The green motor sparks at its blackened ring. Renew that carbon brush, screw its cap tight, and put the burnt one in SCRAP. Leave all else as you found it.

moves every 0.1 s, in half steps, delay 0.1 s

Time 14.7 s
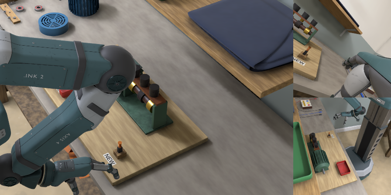C542 R472755448545588514586453519096t515488623i521606624m504606625e485659447

hold
Rm500498500
Ri498500500m500481499
Ri496500500m500456485
Ri495500500m501445462
Rm502459456
Ri498500500m502482469
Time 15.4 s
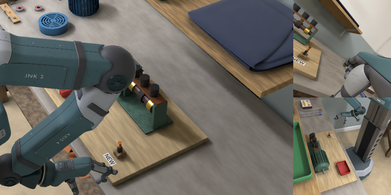C542 R472755448545588514586453519073t515488623i516605624m505548591e485659447

Rm501496487
Rm500499494
Rt500501500i499499500m500500495
R501496510500496500500t500511501i499489501
R502490524501490498500t500514501
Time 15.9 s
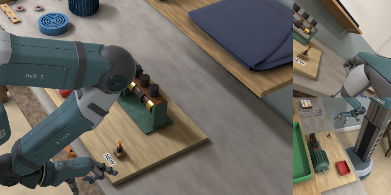C542 R472754449545588515586453520066t515491624i515601625m506544575e485658448

R507484542503486495500t500515501i500486501
R513476559503480495500t500513500i500487500
R521468579501474498500t500513500i501487500
R522462600502470499500t500513500i500489500
R523458612502470499500t500501500i500499500
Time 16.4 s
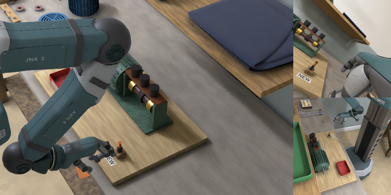C542 R477747467543586525579450536034t515513624i515580625m506544574e481645465

R524456616500472500500t501516498i501484498m500500498
R529454619501474502500t500502500i500495500m500499500
R533454619499478502500t500503500i500496500m500500501
R538454616499482502500t500511498i501489498m500500501
R542456613499484502500t502530492i503471491m500500497
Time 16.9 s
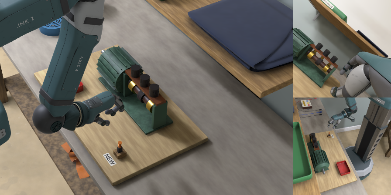C542 R485735499535587534570451553020t515521624i516570625m506543574e468619480

R541462603499488502500t500508499i500494499m500500499
R537468586497490505500t500488502i499514503m500500501
R530474567t499481504
R521480548499496502500
R513488528
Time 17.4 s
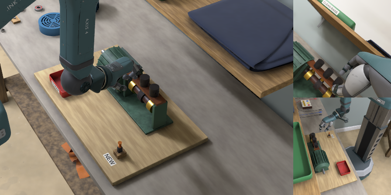C542 R494728521530589534567455559021t515521624i515573625m506543574e461605481

R504496509
R501500502
hold
hold
R503500503502502506500
R511502510504508515500
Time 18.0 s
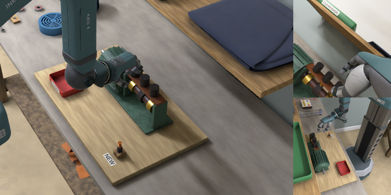C542 R495727522529589534567455559023t515520624i515573625m506543574e460605481

R519504518507514527500
R525508524508522539500
R531510531511530551500
R534510537511536557500
R536512536510538555500
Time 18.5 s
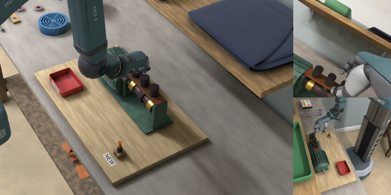C542 R500730529505592539589479541023t515520624i515573625m506543574e460602480

R533516533509538549500
R523526523505528534500
R511540510502514516500
R504542501
R501536498
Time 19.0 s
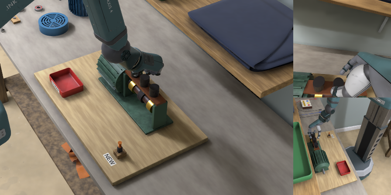C542 R505737536486588545598507517023t515520624i515573625m506543574e462609482

R499522498
R499508498
hold
hold
Rt500502500i500499500
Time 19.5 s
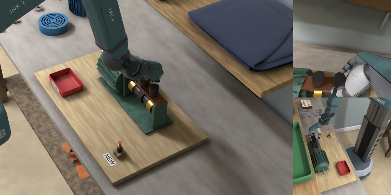C542 R505741535486588545598507517023t515520624i515573625m506543574e463611482

Rt500506500i500495500
hold
Ri500495500
Rt500504500i500495500
Ri500495500
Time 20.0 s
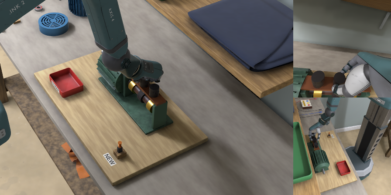C542 R505741535486588545598507517015t515526624i516568626m506543574e463611482

Rt499500500i500499500
Rt501509498i501491498m500500498
Rt501518495i502482494m500500497
Rt502523493i503478492m500500497
Rm500500497
R500500500498498501500t503523492i504478492m500500497
R500498500496496499500m500500497
R501498502487486497500m500500497
R502498506476474494500t502522493i502477492m500500497
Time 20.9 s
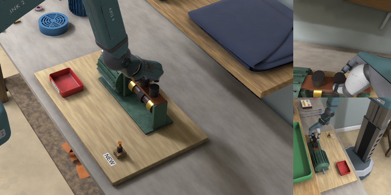C542 R505741535485590542598507520011t516528624i517566625m506544568e463611482

R500496508465454486500
R497496513455434479500i502478492m500500497
R495496514454422473500
R492498510458418467500t496523492m500501498
R488500509465416462500
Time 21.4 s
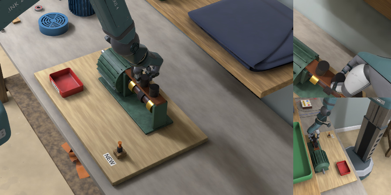C542 R506741536492600500575506566011t523528624i515565625m506544564e461609484

R486500508470416456500t491522492i504478492m500501499
R488502503476426457500
R492502500484446463500t489519494i504477492
R494502500492466475500
Rt489519493
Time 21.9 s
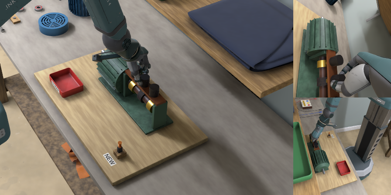C542 R504740536534593485523507597010t522530624i515565625m506545563e458609486

hold
hold
Rt494520493i504478492
R506500498501504502500t497510497i502489497
R508500498502508506500t501500500i500501500
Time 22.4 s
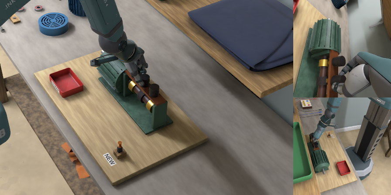C542 R504741536537592486521507598011t517528624i516564625m506545563e457609486

R510498499500518516500t501498500i499503500
R512498499501532527500t500497500i499505500
R512498499506552538500t499494500i500506500m500499503
R512498499508568546500t497494500i500506500m500499507
R512498497510578547500t497496500i500503500m500498507
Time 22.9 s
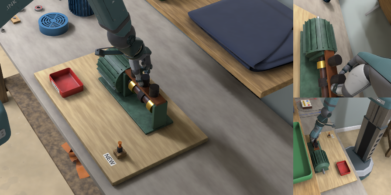C542 R505741536508598482547512587020t518523624i515571625m506544565e460610485

R511498495513582542500t498499500m500500506
R509498494515582535500m500500505
R506500492519584532500
R504502491522584527500
R503502489523582525500
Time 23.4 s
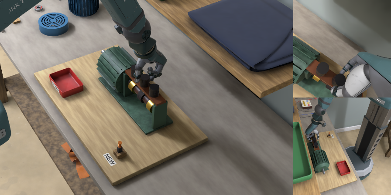C542 R505740536467594508589529535022t516521624i515573625m506543574e462611483

R501500489521568517500
R500500492518548512500
R501500496510526506500
hold
hold
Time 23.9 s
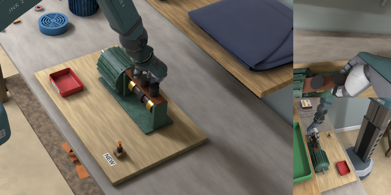C542 R505740535466587537593537497022t516521624i515573625m506543574e463610482

hold
R500498500498496501500t500505500i500496500
R501498502496494501500
R501500502496494499500i500496500
R501500502496490499500t500499500i500496500
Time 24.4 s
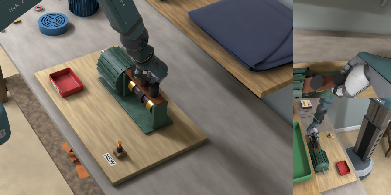C542 R506740535465587534593538499018t516524624i515570625m506543574e463610482

R501500504489478499500t499500500i500499500
R502500506483464498500t500509498i501492498m500500499
R500498508476444496500t501518495i502484495m500500497
R499498511473424492500t502524493i503478493
R497498511475416490500t502522493m500500497
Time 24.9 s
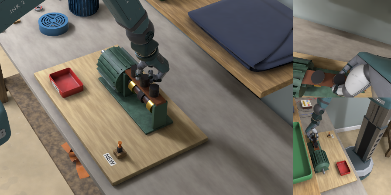C542 R506740536460591507589537526014t515526624i515568625m507543572e463613483

R495498512479414489500m500500497
R494498510482414486500m500500497
R492500508483414484500m500500497
R489500507487414481500
R489500505489416480500m500500497
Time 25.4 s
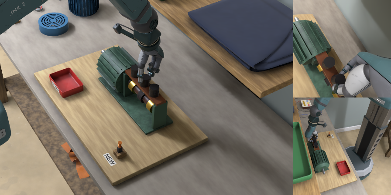C542 R505740536485593466550537578014t516526624i515567625m507543567e461615486

R490500503491432482500
R492500502494452485500t501522493m500500497
R496500501496474493500
hold
R498500501m500501499
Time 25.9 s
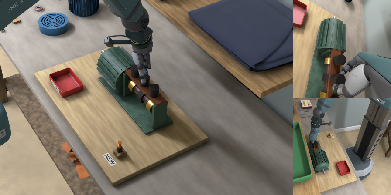C542 R505740536515591461515537592014t516526624i515567625m507543564e459613487

R498500501500500500500
hold
hold
R500500500499504502500t501517496i503485496m500501500
R500500500499510504500t500506499i501495499m500501500
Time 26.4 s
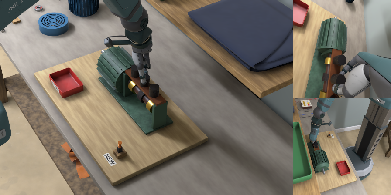C542 R505740536516591461514537592015t515526624i515567625m507544563e459613487

R502500499502524508500t500499500i500501500m500499500
R504498499504540514500t501498500i500503500m500499500
R508498498507562519500t502498500i500503500
R511500495509580520500t501499500i500502500
R511500493513588519500i500501500
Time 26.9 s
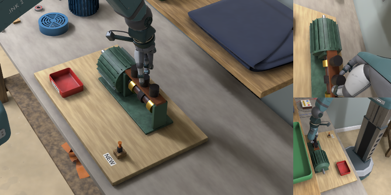C542 R505740537491593463543537582020t515522624i515570625m507544563e461615486

R509500494515588517500t500498500m500500502
R508500490519588516500
R505500488522588513500t500499500i500501501m500499506
R503500489525588510500m500500506
R501500487529582509500i500501500m500500505
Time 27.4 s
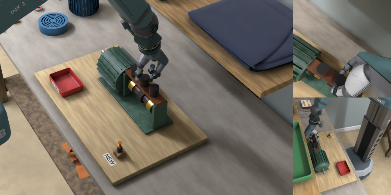C542 R506740536460592503588537531021t515521624i515571625m507543567e463612483

R499500488528566505500m500500504
R498500492523548502500i500501500
R499502496513524501500m499500503
R499502498504508501500
hold
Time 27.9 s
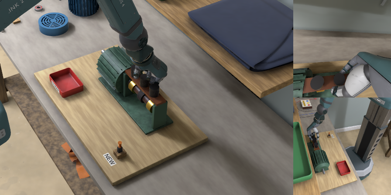C542 R505740535466587537593537497022t515521624i515573625m506543573e463609482

hold
R500498500498496501500t500505500i500495500
R501498502496494499500
R502500501496492499500t500505500i500494500
R501500502494490500500t499500500i500498500
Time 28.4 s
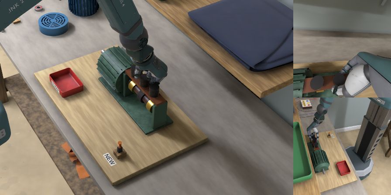C542 R505740535465587535593537498017t515524625i515570626m506543574e463610482

R501500504489478499500t500509498i501491498m500500499
R502500506483464498500t501518495i502483495m501500497
R500498508476444496500t502524492i503477492
R499498511473424492500t502523493m500500497
R497498511475416490500t501521494i503480494m500500497
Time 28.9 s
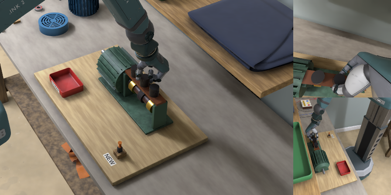C542 R506740536460591508589537526014t515526624i515567625m507543571e463613483

R495498512479414489500t501518495i503482495m500500497
R492498510480414487500t501521494i503480494m500500497
R492498508483412484500t501519495i503482495m500500497
R489500507487412481500t501516496i503484496m500500497
R489500505489416480500t501518495i503482495m500500497
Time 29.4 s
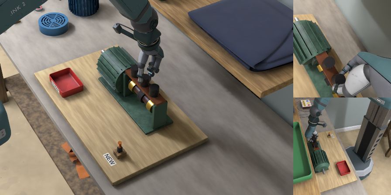C542 R505740536486593466550537579014t516526624i515567625m507543566e461615486

R490500503491434482500t501521494i503480494m500501498
R492500500495452487500t501523493i503478493m500501498
R496500499496474493500m500501499
Rm500501499
hold
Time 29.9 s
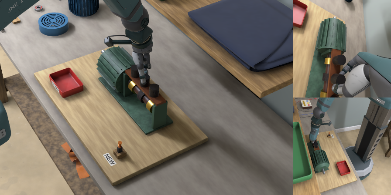C542 R505740536515591461515537592014t516526624i515567625m507545563e459613487

hold
R500500500501504502500t500512497i502489497
R500500500501508504500t500501500i500500501
R502498499500522508500t500498500i500502500
R506498498502540514500t500497500i500504500
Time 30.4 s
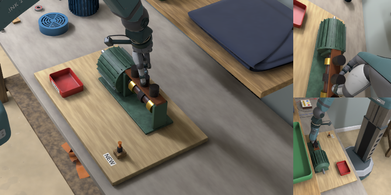C542 R505740537510591460520537591018t515524625i515568626m507545563e459614487

R510500497506562517500t501497499
R511500495511580520500t501498500i500503500
R511500493513588519500i500501500m500499501
R509500494515588517500i500501500m500499505
R506500490519588516500t499500500m500499506
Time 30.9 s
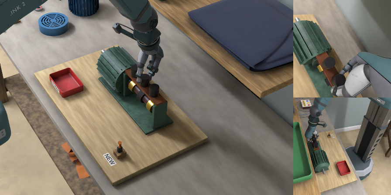C542 R505740536470593478570537561022t516521625i515572625m507544564e462615485

R503500489522588513500m500500506
R501500489525586510500m500500506
R501500487529582509500m500500505
R499500490528566505500m500500502
R500502492523548502500m500500502
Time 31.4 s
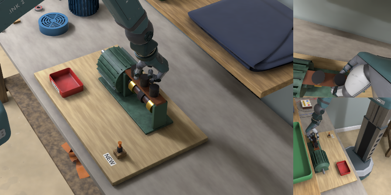C542 R505740536463589528593537505022t515521624i515572625m507544573e463610482

R499502496513526501500
R499500498
hold
hold
R500500500498496501500t500505500i500495500
R501500502496494501500
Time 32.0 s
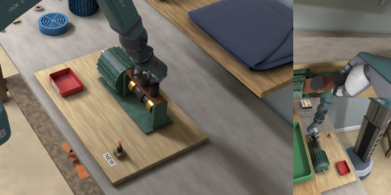C542 R505740535466587537593537497022t515521624i515572625m507544574e463609482

R501500502496494499500t500505500i500495500
R501500502496490499500t500501500i501498500
R501498504489478499500t501509498i502490498m500500499
R502498506483464498500t502518495i503482495m500500497
R501498510476442496500t502523492i503476492
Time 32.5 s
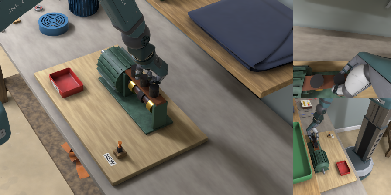C542 R506740535462589525593537507016t515525624i515569626m507544573e463611482

R499498513473424492500m500500497
R497498511475416490500t502523493m500500497
R495500512479414489500m500500497
R492500510482414486500m500500497
R492498508483414484500
